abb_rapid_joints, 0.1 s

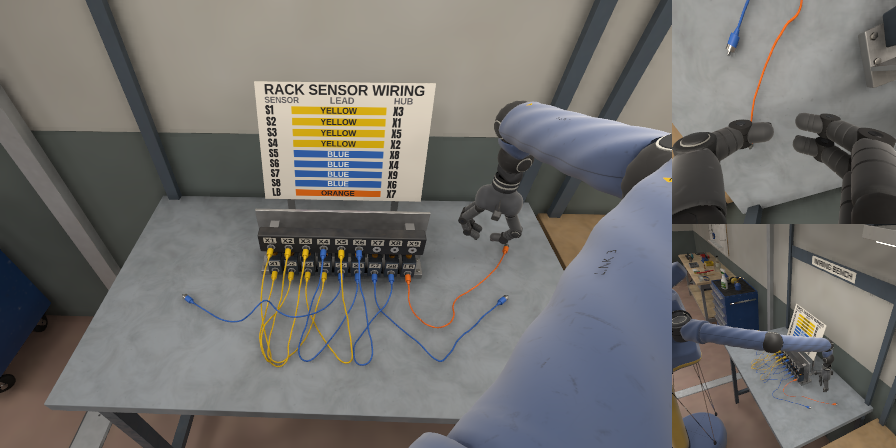R joints 96 50 -123 58 -68 18 39, 865 -690 104, -1 0 -100, 48 88 -1, 24, tips 0 -24 159, 15 22 160, -15 22 160. Torso joints 831. Base. Camera 157 -264 853, 72 -1 -70, -2 -100 0
MoveAbsJ [96.3,49.9,-123.1,58.2,-67.8,17.6,39.3], vmax, fine, tool0;
g_MoveTo 23.6;
Set_thumb [0.0,-23.8,158.5];
Set_index [15.2,22.5,160.4];
Set_middle [-15.2,22.1,160.0];
Set_torso [831.4];
Set_base [0.0,0.0,0.0];

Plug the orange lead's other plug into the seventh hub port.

MoveAbsJ [96.1,49.8,-123.2,57.7,-67.6,17.9,39.0], vmax, fine, tool0;
g_MoveTo 23.8;
Set_thumb [0.0,-24.6,158.7];
Set_index [15.2,22.4,160.5];
Set_middle [-15.2,21.9,159.9];
Set_base [3.3,-10.8,-0.1];
